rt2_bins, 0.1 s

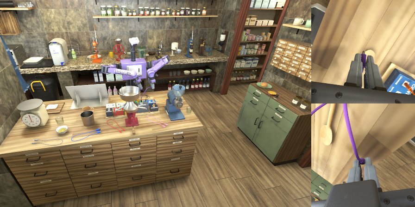R 371 47 91, 23 41 -88, -67 -59 -45, 10. L 482 175 142, -5 13 -99, 95 30 -1, 11. Base. Camera 2385 -264 1128, -82 21 -53, 23 97 1

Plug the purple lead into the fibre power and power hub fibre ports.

0 135 115 129 119 122 137 255 131 117 136 114 122 136 255 128 128 128
